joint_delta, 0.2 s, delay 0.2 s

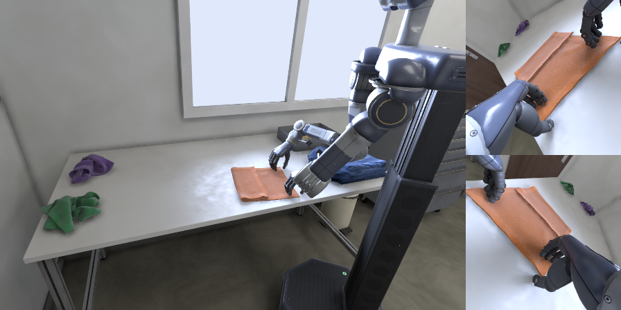R joints 86 -8 -47 92 34 -82 -86, 373 -255 816, 3 3 -100, 73 68 4, 42, tips 15 18 125, 21 75 125, 4 74 125, -13 74 122, -28 75 109. L joints -6 29 -102 85 -6 -98 117, 273 -64 816, 4 0 -100, -98 -21 -4, 40, tips 15 -18 125, 21 -74 126, 4 -74 125, -13 -74 122, -27 -76 109. Torso joints 693. Base. Camera 285 961 1491, 25 -85 -46, -95 -30 4

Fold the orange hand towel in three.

R494503491493503511509484t500508500i500493500m500492500r500490500l500491500 L507504499495501508495485t500493500i500509500m500507500r500508500l500508500 B500500500
